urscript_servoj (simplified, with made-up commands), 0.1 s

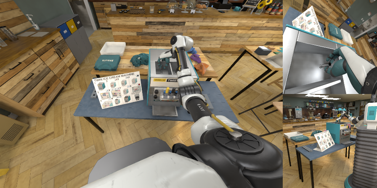R joints 49 29 71 47 -93 -42, 599 -404 1093, 4 -5 -100, 80 60 0, 19, tips 16 29 125, 25 63 125, 6 63 125, -10 43 56, -22 42 51. Torso joints 448. Base. Head -20 52. Camera 64 -31 1544, 58 -21 -79, -34 -94 0
servoj([0.8620, 0.5138, 1.2380, 0.8122, -1.6207, -0.7291])
rq_move(205)
set_thumb([0.016, 0.029, 0.125])
set_index([0.025, 0.063, 0.125])
set_middle([0.006, 0.063, 0.125])
set_ring([-0.010, 0.043, 0.056])
set_little([-0.022, 0.042, 0.051])
set_torso([0.448])
set_base([0.000, 0.000, 0.0000])
set_head([-0.3493, 0.9021])

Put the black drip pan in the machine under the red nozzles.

servoj([0.8766, 0.5197, 1.2550, 0.8162, -1.6465, -0.7141])
rq_move(183)
set_thumb([0.015, 0.026, 0.124])
set_index([0.024, 0.068, 0.125])
set_middle([0.006, 0.068, 0.125])
set_ring([-0.010, 0.040, 0.063])
set_little([-0.022, 0.040, 0.055])
set_base([0.000, 0.000, -0.0003])
